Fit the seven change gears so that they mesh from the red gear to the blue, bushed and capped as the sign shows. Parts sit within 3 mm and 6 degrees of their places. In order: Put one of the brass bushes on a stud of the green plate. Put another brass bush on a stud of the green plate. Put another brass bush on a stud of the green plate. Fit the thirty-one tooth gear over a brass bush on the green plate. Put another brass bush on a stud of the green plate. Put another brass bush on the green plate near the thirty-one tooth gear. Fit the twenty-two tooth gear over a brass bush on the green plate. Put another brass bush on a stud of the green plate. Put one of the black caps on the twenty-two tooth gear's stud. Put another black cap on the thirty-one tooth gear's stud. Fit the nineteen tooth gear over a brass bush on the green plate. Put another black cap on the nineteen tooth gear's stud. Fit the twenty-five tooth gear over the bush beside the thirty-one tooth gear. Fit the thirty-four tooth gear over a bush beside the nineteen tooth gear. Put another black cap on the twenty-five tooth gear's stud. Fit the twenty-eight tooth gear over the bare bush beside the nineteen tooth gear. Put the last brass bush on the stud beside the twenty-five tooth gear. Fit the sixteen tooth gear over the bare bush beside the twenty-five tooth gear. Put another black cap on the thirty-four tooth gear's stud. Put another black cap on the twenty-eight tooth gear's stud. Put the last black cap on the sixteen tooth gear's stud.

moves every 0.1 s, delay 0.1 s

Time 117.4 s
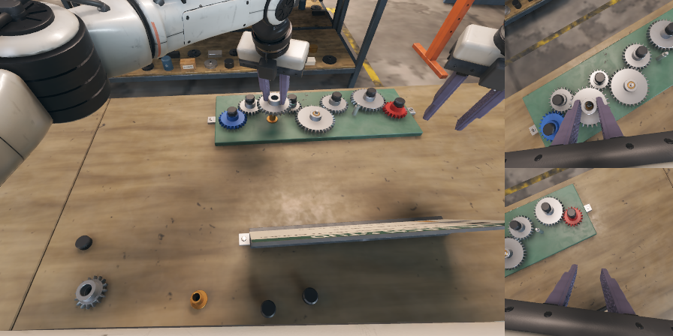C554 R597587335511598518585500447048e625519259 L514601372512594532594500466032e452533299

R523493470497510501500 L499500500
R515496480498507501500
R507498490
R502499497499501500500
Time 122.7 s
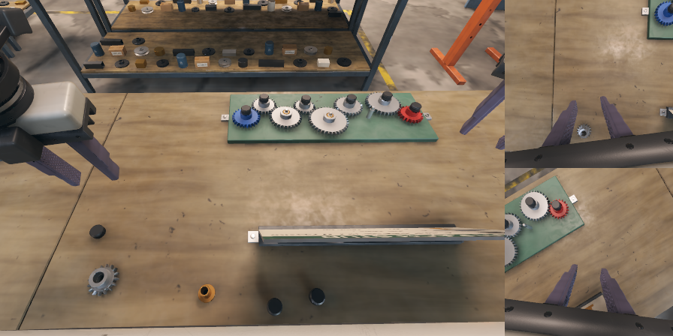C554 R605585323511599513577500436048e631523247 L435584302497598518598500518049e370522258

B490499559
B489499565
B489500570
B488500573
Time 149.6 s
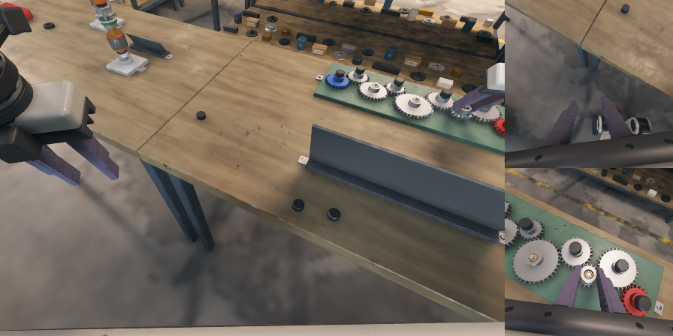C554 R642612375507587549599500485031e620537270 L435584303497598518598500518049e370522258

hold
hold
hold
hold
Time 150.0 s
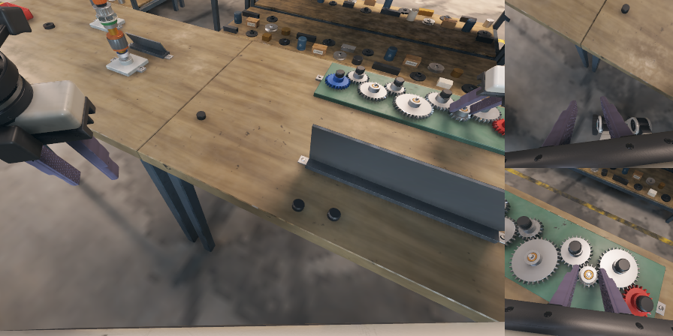C554 R642612375508587549599500485040e620537270 L435584303497598518598500518049e370522258

R500498499
R499486499
R497472498
R490461493
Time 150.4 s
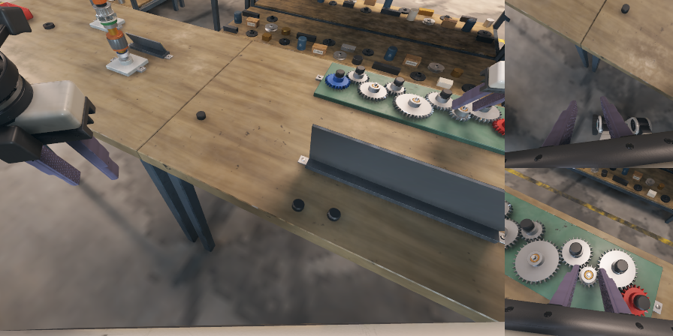C554 R641606375508587549599500485040e621534269 L435584303497598518598500518049e370522258

R483456487499501501500
R477457481498501501500
R472460478498501500500e510480480
R469462478498502500500
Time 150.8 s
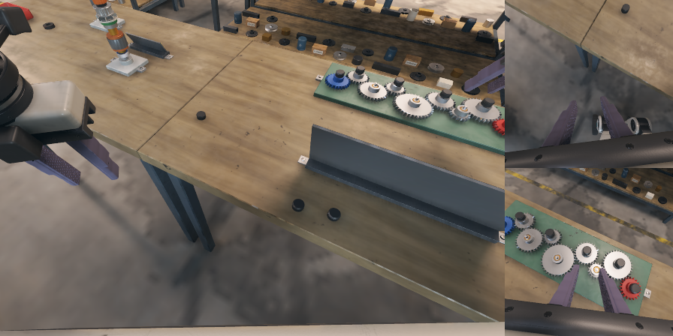C554 R631587367508587548599500483040e626526260 L435584303497598518598500518049e370522258

R469463477498502501500
R468465476498501501500
R466468475497501501500
R462477472497502501500
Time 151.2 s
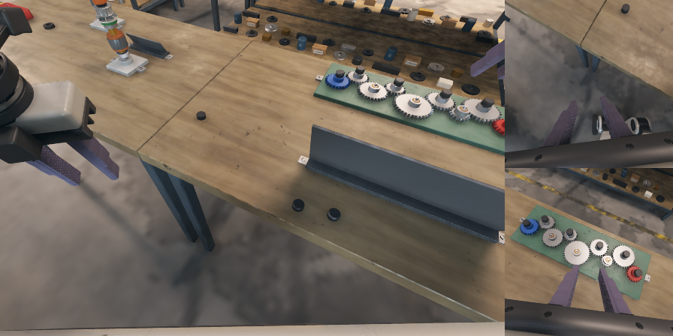C554 R617571357509588546598500481040e628521253 L435584303497598518598500518049e370522258

R458488469497502501500
R457496468497502501500
R456500468497502501500
R455501467497502501500e499493499
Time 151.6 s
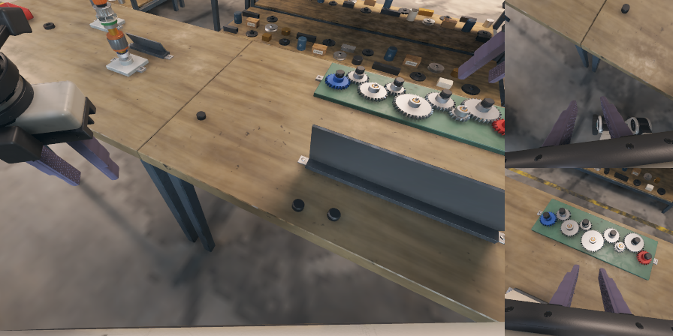C554 R598568343510590543597500477040e629520250 L435584303497598518598500518049e370522258

R455501467497502501500
R455501467496502501500
R455501468496502501500
R455501468497502501500
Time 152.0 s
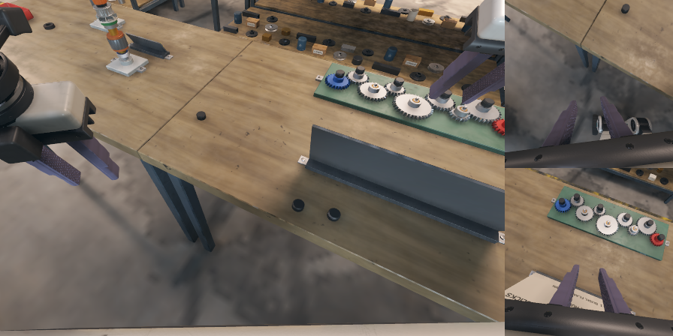C554 R581568330511591540597500474040e628517252 L435584303497598518598500518049e370522258

R455501467497502501500e488484515
R456501467497502502500e484480516
R456500468497502502500
R455501467497501501500
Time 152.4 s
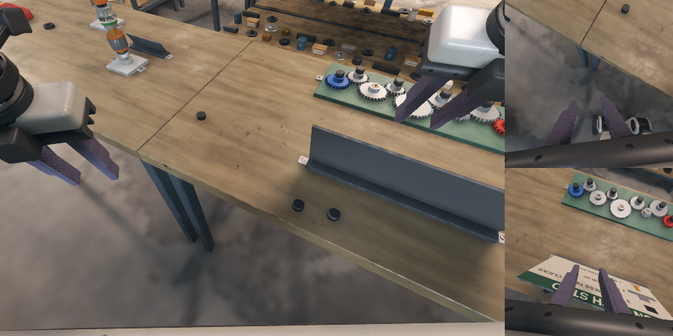C554 R561568316511593536596500471040e623510258 L435584303497598518598500518049e370522258

R457504468497501501500
R465515474497502501500
R475528482e480495520
R486541491e488507518
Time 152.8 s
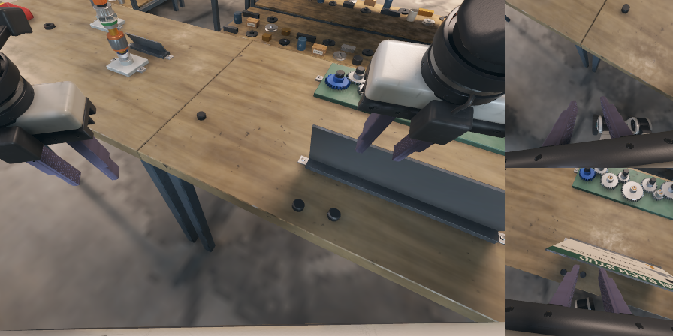C554 R543574303511594533595500468040e609502271 L435584303497598518598500518049e370522258

R495550497e494519518
R499554500e496523517
R500554500500500501500e495526517
R500552499e495526516
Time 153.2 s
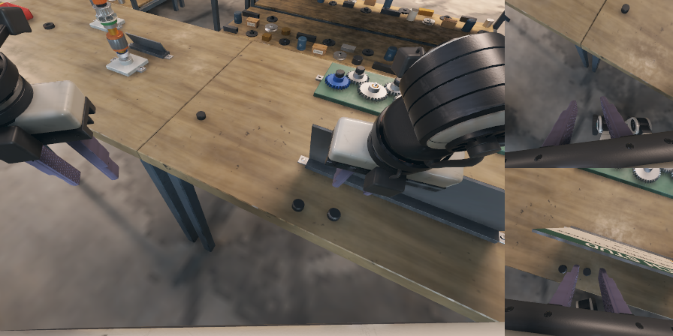C554 R542595302511594532595500468040e607508277 L435584303497598518598500518049e370522258

R500549500
R500538500
R500525500
R500512500
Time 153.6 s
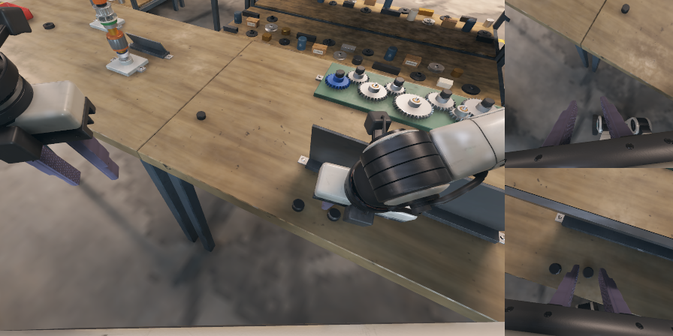C554 R542615302511594532595500468040e604522285 L435584303497598518598500518049e370522258

hold
hold
hold
hold
R500505500
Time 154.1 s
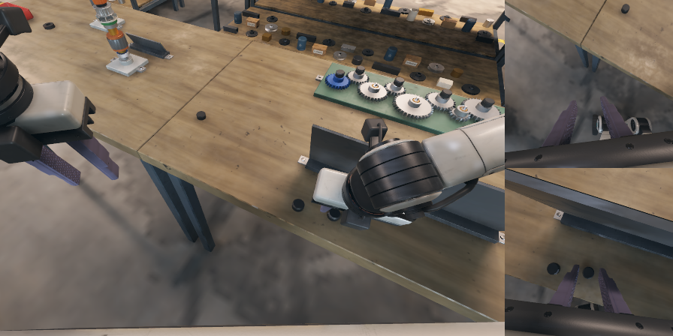C554 R542616302510594532595500468040e604522285 L435584303497598518598500518049e370522258

R500509500
R500509501
R500507500
hold
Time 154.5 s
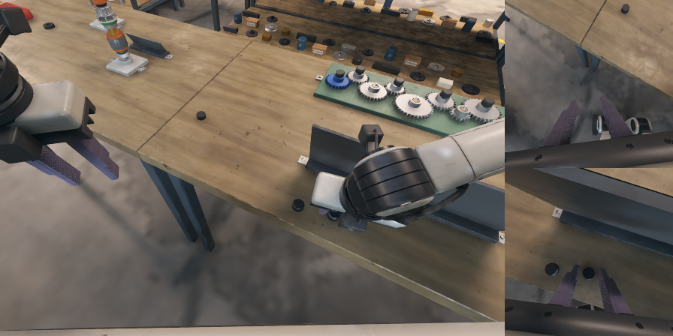C554 R542620302510594532595500468040e603525286 L435584303497598518598500518049e370522258

R500501500
hold
R500500500500499499460
hold
R500500500500500500500
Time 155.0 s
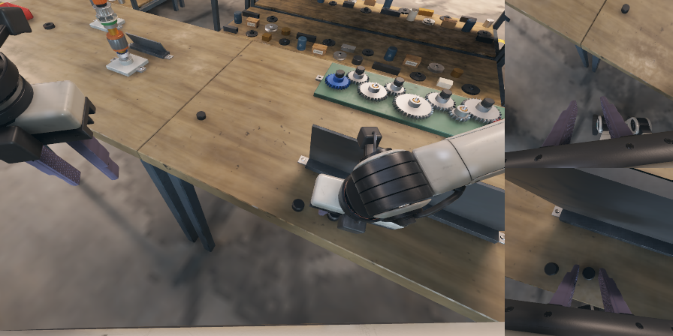C554 R542620302511594533595500469040e602525286 L435584303497598518598500518049e370522258

hold
hold
hold
R500492500e499491499
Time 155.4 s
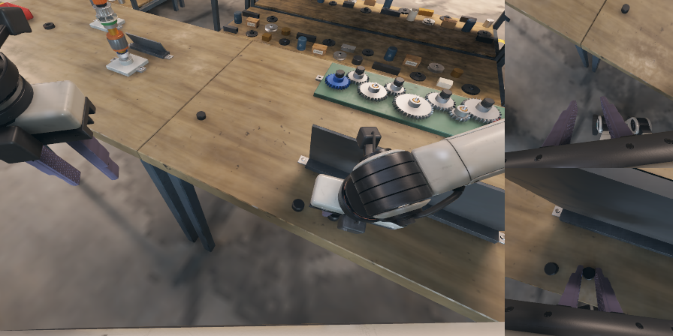C554 R542620302511594533595500469025e603525286 L435584303497598518598500518049e370522258

R500479500
R500466500
R500455500
R500448500e508470483
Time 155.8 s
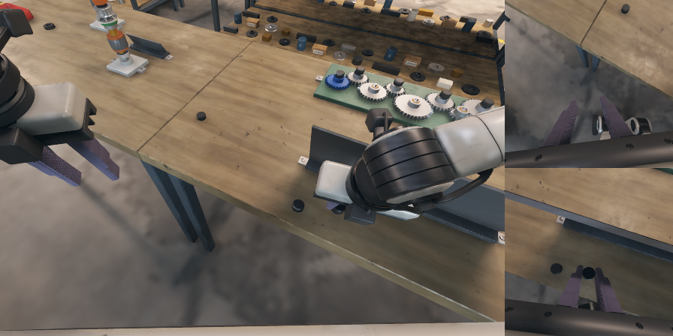C554 R542606302510594533595500469025e605516282 L435584303497598518598500518049e370522258

R500447500e507470482
R500447500e506473482
R500447501e505476483
R500449500e503480484
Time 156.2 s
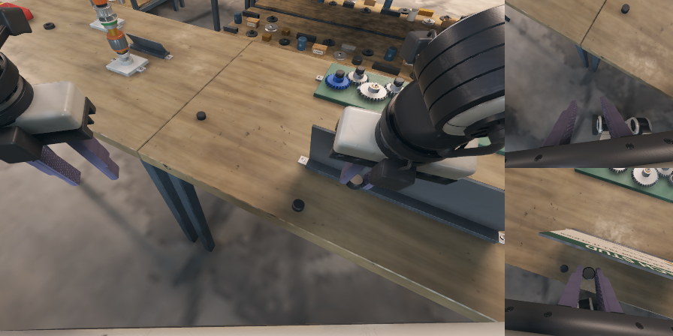C554 R542582302510594533595500469025e608504273 L435584303497598518598500518049e370522258

R500453500e502482486
R502465502e502488489
R505483506
R513496516
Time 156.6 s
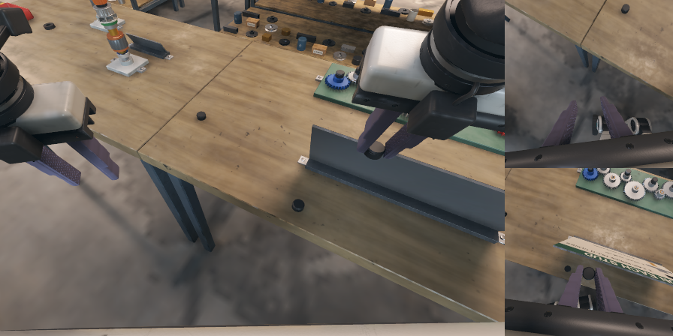C554 R543566303511594533595500469025e610499268 L435584303497598518598500518049e370522258

R524500528
R531500536
R534500539
R535501540
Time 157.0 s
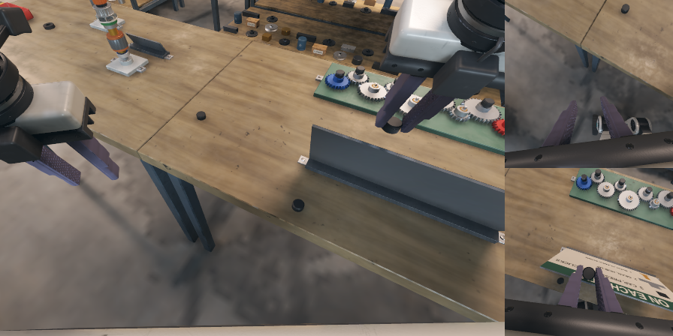C554 R555566318510594532595500469025e617506265 L435584303497598518598500518049e370522258

R535501541e509510494
R535500541e505507497
R535499541e503507500
R535500541e500505503
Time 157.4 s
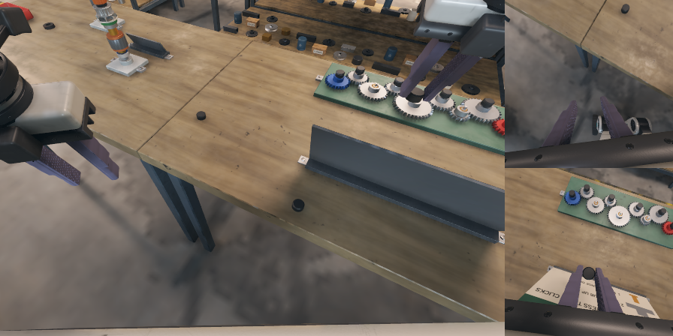C554 R571566336510594532595500469025e620510264 L435584303497598518598500518049e370522258

R535500541
R534501541
R533504541
R532510540
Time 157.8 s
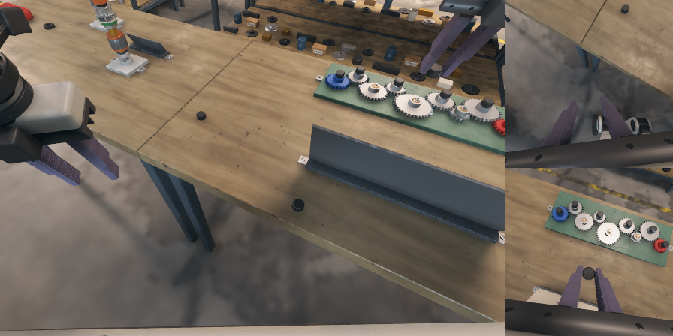C554 R585567351510594532595500469025e619512266 L435584303497598518598500518049e370522258

R531519537
R529527535
R526533532
R524537530
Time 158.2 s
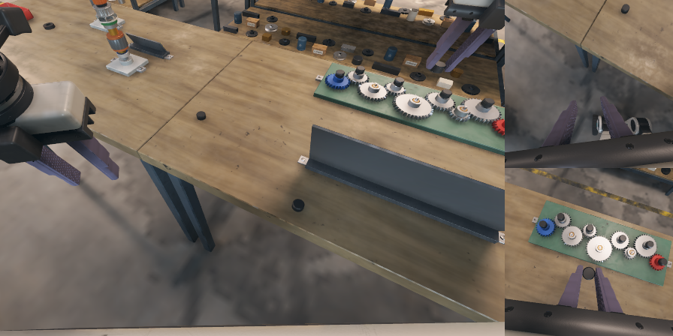C554 R601578368510594532595500469025e614518275 L435584303497598518598500518049e370522258

R523538530
R521539529
R520541527
R515538521
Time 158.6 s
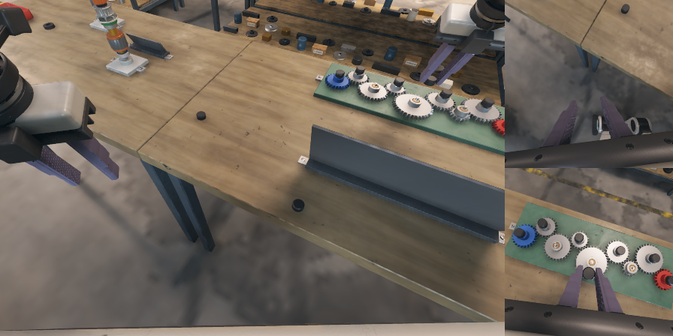C554 R611596380510594532595500469025e606528284 L435584303497598518598500518049e370522258

R507529512
R501517505
R499507502
hold
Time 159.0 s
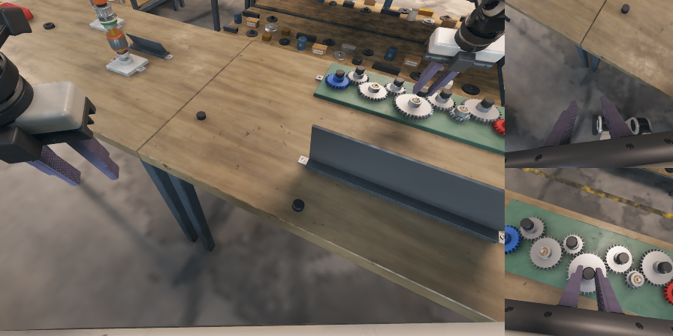C554 R614604383511594533595500469025e603533287 L435584303497598518598500518049e370522258

hold
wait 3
R499499501
hold
hold
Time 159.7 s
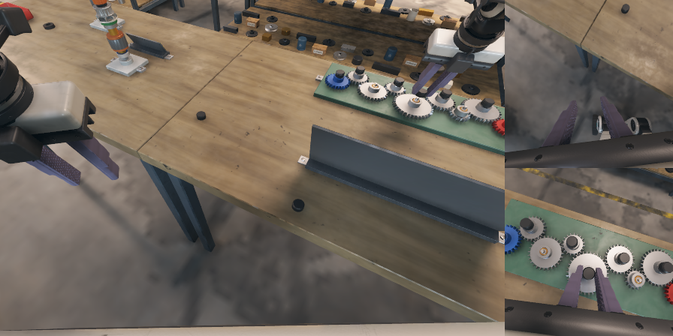C554 R613604384511594533595500469025e602533287 L435584303497598518598500518049e370522258

hold
R500504499
R500507499
R500509499
R500509500500500500510
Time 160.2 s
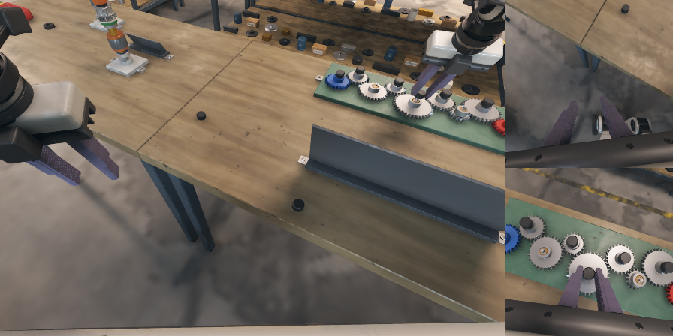C554 R613606383511594533595500469025e602534287 L435584303497598518598500518049e370522258

R501506500500500500509
hold
hold
hold
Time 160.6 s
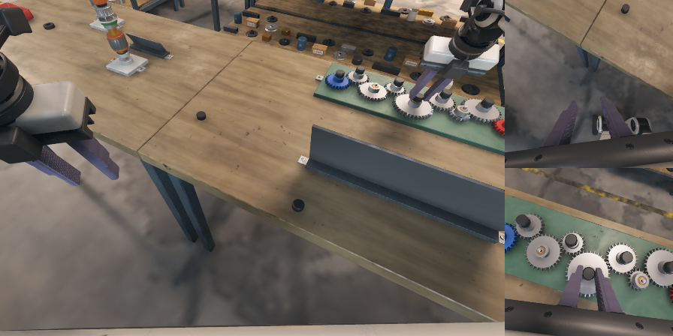C554 R613608383511594533595500469035e602535287 L435584303497598518598500518049e370522258

hold
hold
hold
R501493504
R502487507500500500474
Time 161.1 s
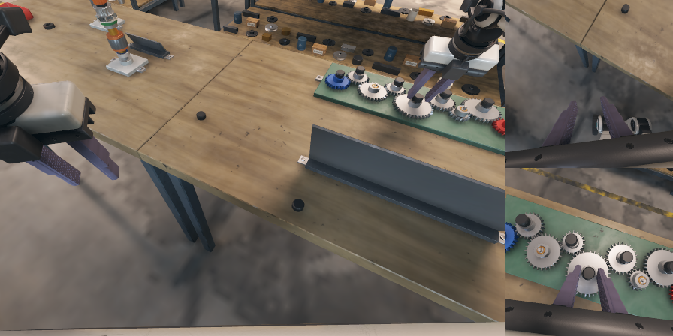C554 R614608383511594532595500469034e602535287 L435584303497598518598500518049e370522258

R501490505
hold
hold
R500501500
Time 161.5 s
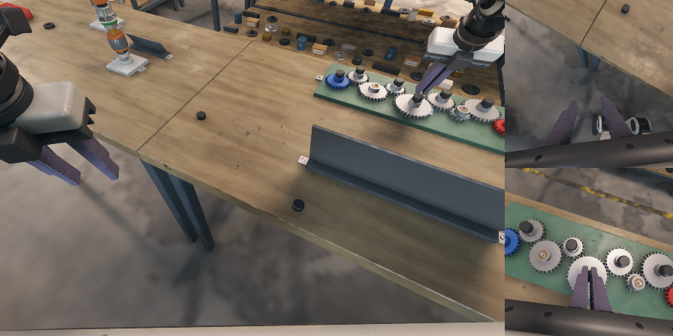C554 R614605385511594533595500469006e599534289 L435584303497598518598500518049e370522258

R500508500
R500517500
R500521501
R500527500
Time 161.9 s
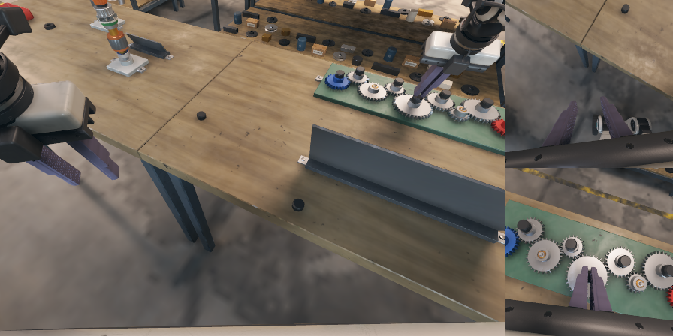C554 R614606386511594534595500468006e600535290 L435584303497598518598500518049e370522259

R500528500
R500526500
R500513500
R500498500
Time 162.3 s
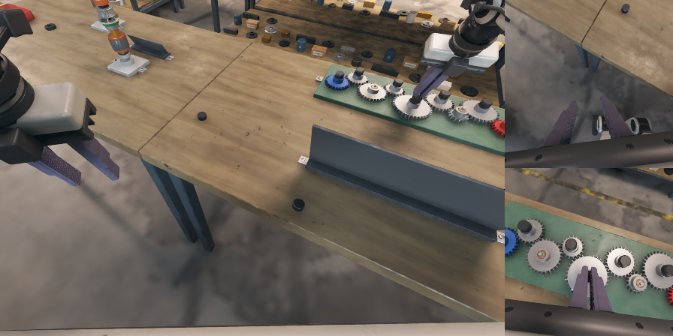C554 R614606386511594533595500469006e600536290 L435584303497598518598500518049e370523259

R498486500
R492477500501499500536
R477482499502497500500e507484496
R464493499502495499500
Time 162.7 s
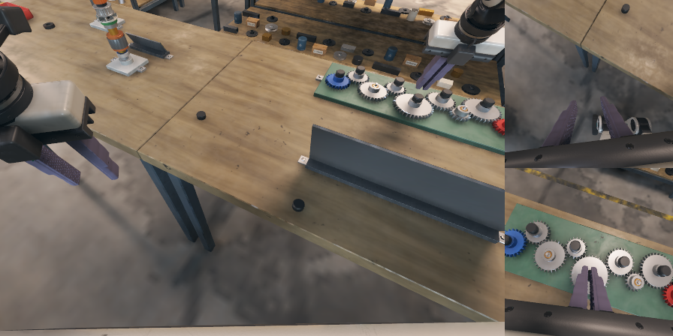C554 R611600385511594533595500470006e600532288 L435584303497598518598500518049e370522258

R454499498503494499500
R448499497503493500500
R447499497503493500500
R447500498504493500500
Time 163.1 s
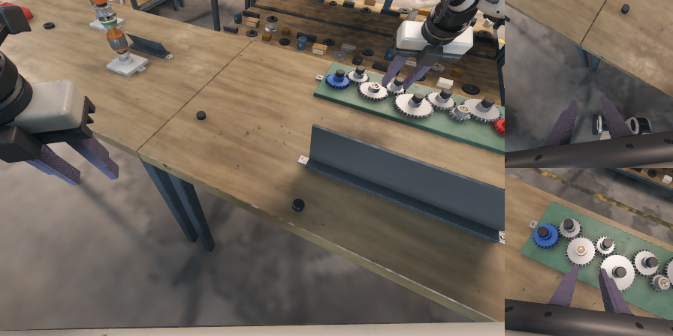C554 R587599384508592539598500481042e602527286 L435584303497598518598500518049e370522258

R447501498504493500500
R446500498503493500500
R446500498503493500500
R446500498503493500500
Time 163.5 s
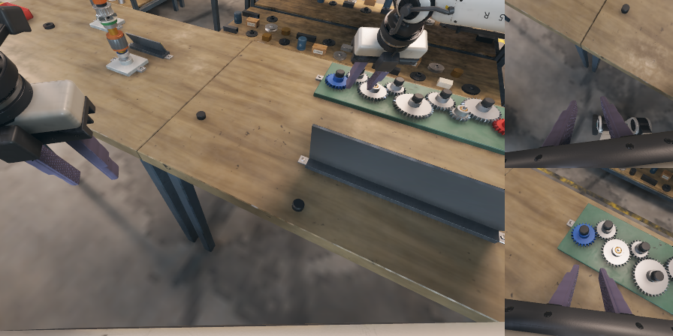C554 R563599383504589545600500491042e597525289 L435584303497598518598500518049e370522258

R447500497503493500500e481495509
R447500497504493500500
R447500498504492500500
R447501498503492501500
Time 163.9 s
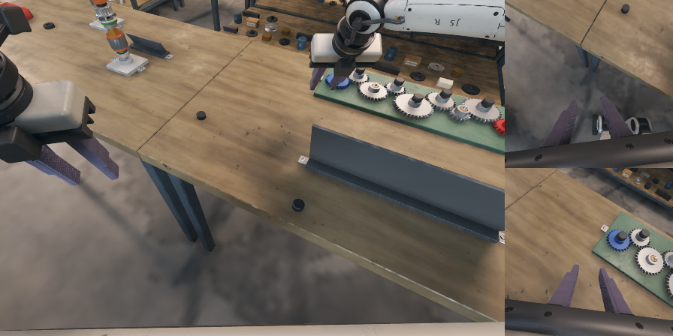C554 R539599383499587550600499502042e588524294 L435584303497598518598500518049e370522258

R446500498503493501500
R446500497504493500500
R446500497504493501500
R447500498504493501500e469501507
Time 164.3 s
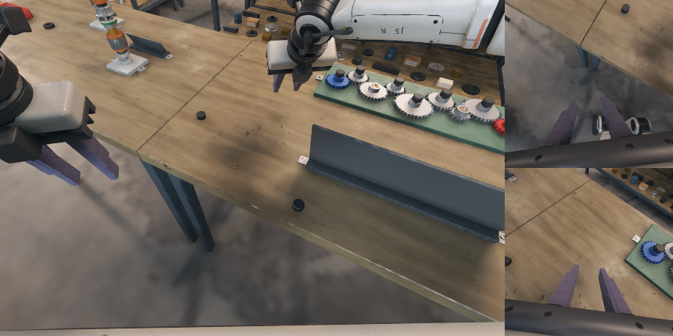C554 R518599382494584554599499512042e579525297 L435584303497598518598500518049e370522258

R447500498504493501500e466500506
R446500498504493501500
R446500497503493501500
R446500497503492501500
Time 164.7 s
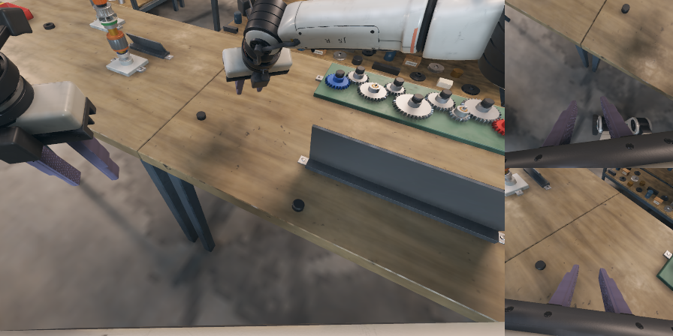C554 R494599381487581557597500522042e564526300 L435584303497598518598500518049e370522258

R447506498504492501500
R450512498504493501500
R456523498503494502500
R464532498503495502500
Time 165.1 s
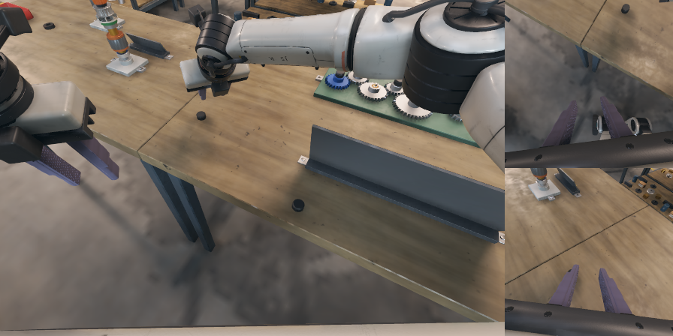C554 R471603380480578559594500533042e547532300 L435584303497598518598500518049e370522258

R479530499
R491522500
R498512501
hold
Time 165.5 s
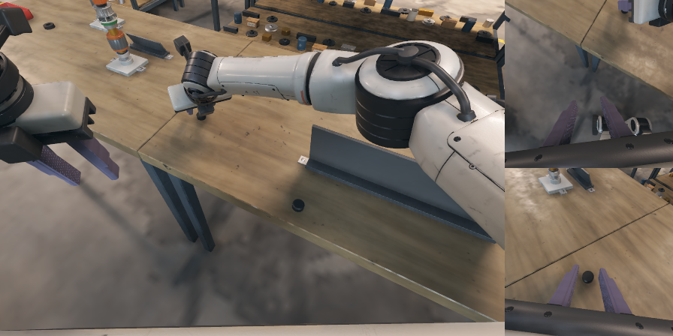C554 R463615380477577560593500536042e537542297 L435584303497598518598500518049e370522258

hold
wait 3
R501500500
hold
hold
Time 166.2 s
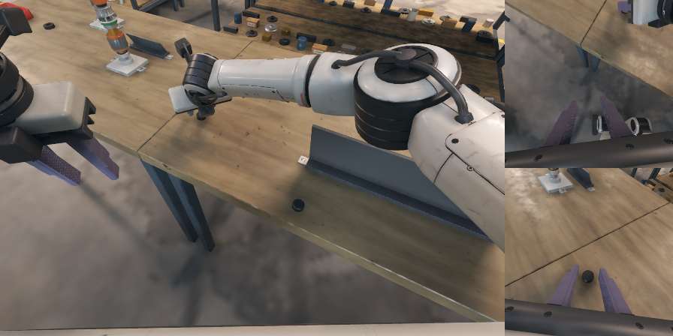C554 R463615380477577560593500536042e537542297 L435584303497598518598500518049e370522258

hold
R500505500500499500500
R499509500
R500510500
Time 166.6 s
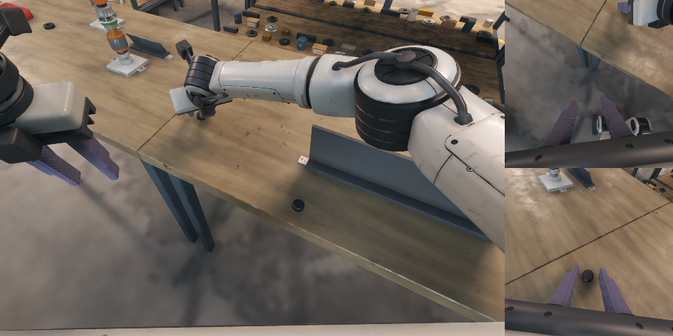C554 R463617380476577560593500537042e537543297 L435584303497598518598500518049e370522258

R500507500
R500504500
hold
hold
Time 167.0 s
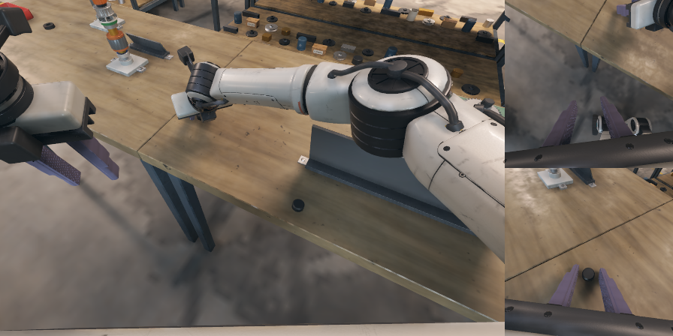C554 R463619380476577560593500537042e536545297 L435584303497598518598500518049e370522258

R500500500500500500460
hold
hold
hold
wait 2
